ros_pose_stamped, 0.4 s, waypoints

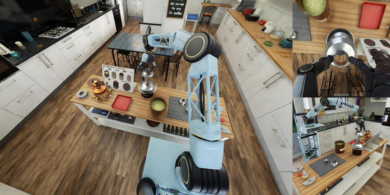R 796 391 378, 0 3 -100, 0 100 3, 44, tips 0 -35 175, 30 95 176, 0 32 178, -30 95 177. Base. Camera 12 221 994, 58 14 -80, 23 -97 0
pose: {position: {x: 0.7964, y: 0.3907, z: 0.3784}, orientation: {x: -0.001, y: 1.000, z: 0.015, w: 0.000}}
gripper: {position: 0.0440}
thumb: {thumb_x: 0.0000, thumb_y: -0.0353, thumb_z: 0.1755}
index: {index_x: 0.0303, index_y: 0.0950, index_z: 0.1760}
middle: {middle_x: 0.0000, middle_y: 0.0320, middle_z: 0.1777}
ring: {ring_x: -0.0303, ring_y: 0.0947, ring_z: 0.1766}
base: {forward: 0.0000, left: 0.0000, turn_left: 0.000}

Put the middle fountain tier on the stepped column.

pose: {position: {x: 0.7966, y: 0.3908, z: 0.2927}, orientation: {x: -0.001, y: 1.000, z: 0.021, w: 0.003}}
gripper: {position: 0.0292}
thumb: {thumb_x: 0.0000, thumb_y: -0.0157, thumb_z: 0.1697}
index: {index_x: 0.0303, index_y: 0.0952, index_z: 0.1758}
middle: {middle_x: 0.0000, middle_y: 0.0021, middle_z: 0.1677}
ring: {ring_x: -0.0303, ring_y: 0.0946, ring_z: 0.1767}
base: {forward: 0.0002, left: 0.0000, turn_left: 0.000}
